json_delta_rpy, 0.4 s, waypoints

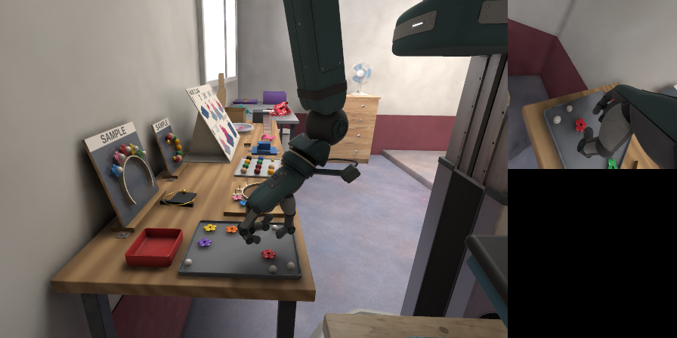R 383 234 33, 2 1 -100, 83 56 2, 18, tips 17 24 106, 17 70 108, 6 43 74. Base. Camera 340 659 327, 15 -93 -34, -99 -17 1

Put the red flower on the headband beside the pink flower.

{"arm": {"position": {"x": 0.2, "y": 0.5, "z": -34.3}, "thumb": {"thumb_x": 0.0, "thumb_y": -0.1, "thumb_z": 0.0}, "index": {"index_x": -0.2, "index_y": -0.5, "index_z": -0.5}, "middle": {"middle_x": 0.0, "middle_y": -0.1, "middle_z": 0.0}}, "base": {"forward": -0.2, "left": 0.0, "turn_left": 0.0}}
